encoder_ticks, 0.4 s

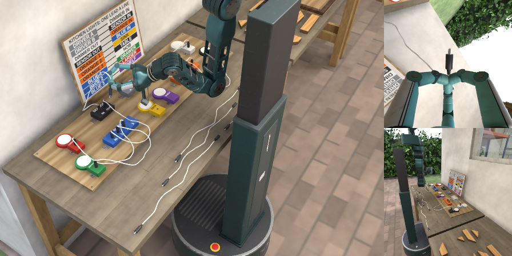R joints -74 -1 143 -39 -102 -3, 326 339 340, 74 67 -7, -24 35 90, 0, tips 0 -5 135, 6 3 135, -5 3 136. Torso joints 793. Base. Camera -612 1171 1346, 40 -58 -71, -82 -57 1
1205,2034,3676,1608,891,2013,0,0,-5,135,6,3,135,-5,3,136,793,0,0,2048

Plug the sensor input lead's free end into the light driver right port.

1135,2105,3617,1281,842,1723,29,0,16,113,-23,-13,100,23,-13,100,793,0,0,2048
